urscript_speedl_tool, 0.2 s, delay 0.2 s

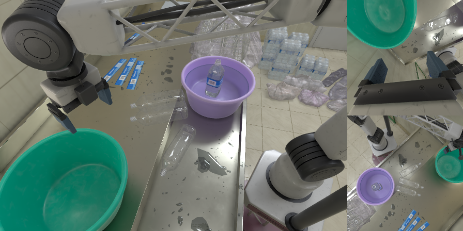R -203 341 308, 0 100 0, 59 0 81, 94. Camera 814, -1 76 65, 100 1 0

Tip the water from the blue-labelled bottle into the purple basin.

speedl(in_tool([-0.018, 0.107, 0.026, 0.01, 0.14, 0.00]), a=5)
rq_move(0)
